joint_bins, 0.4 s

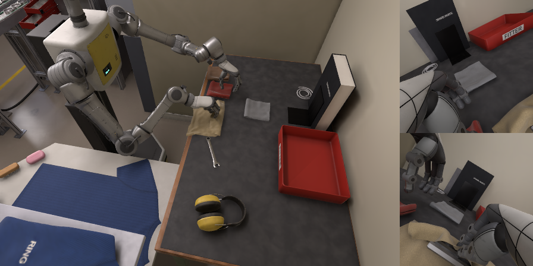R joints 27 16 -37 111 -11 -71 49, 675 -70 960, 44 12 -89, 89 5 45, 0, tips 17 44 135, 25 53 135, 7 53 136, -11 51 131. L joints 50 30 -39 100 35 -83 56, 726 86 997, -2 -21 -98, -100 7 1, 50, tips 13 -18 134, 25 -83 135, 6 -83 135, -11 -85 131. Torso joints 753. Base. Camera 761 -887 1820, -12 61 -78, 98 19 -1

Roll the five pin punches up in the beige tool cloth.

124 129 124 127 121 134 132 0 128 128 127 128 128 128 128 128 128 128 128 128 128 128 128 128 128 128 128 122 128 128 128 128 128 128 128 128 128 128 128 128 129 128 128 128
